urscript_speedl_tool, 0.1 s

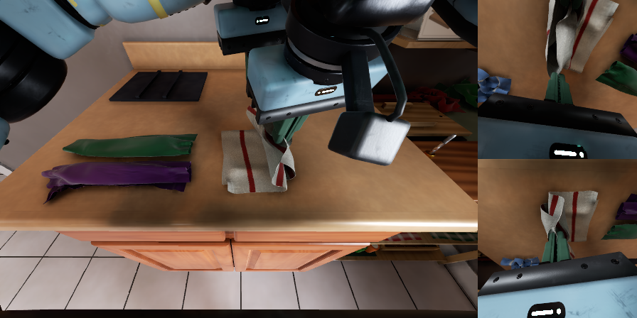R 66 155 189, -1 94 33, -97 7 -24, 3. L 31 140 300, 6 100 7, -97 8 -22, 2. Base. Head 0 49. Camera 1157, 0 75 66, 100 0 0

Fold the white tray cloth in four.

speedl(in_tool([-0.038, -0.037, -0.016, -0.32, -0.02, -0.44]), a=5) # right
rq_move(244) # right
speedl(in_tool([-0.015, 0.001, -0.033, -0.12, -0.01, -0.42]), a=5) # left
rq_move(255) # left
set_base([0.000, 0.000, 0.00])
set_head([0.00, 0.00])
